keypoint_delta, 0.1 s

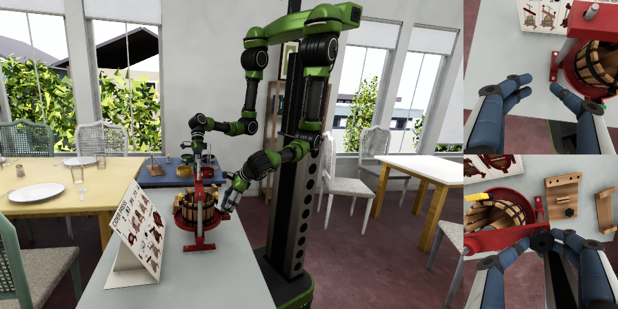R -154 388 1110, 0 100 2, -14 -2 99, 29, tips 0 -23 144, 12 23 146, -12 23 145. L -4 444 827, -47 87 -16, -22 5 97, 27, tips 0 23 145, 12 -22 147, -12 -21 146. Base. Camera 1386, 1 27 96, 100 -5 0

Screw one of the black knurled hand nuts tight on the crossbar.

R500498501496499512504500483t500530487i500474490m500474489 L499500500500501504502500495i500499500m500500500 B500500500
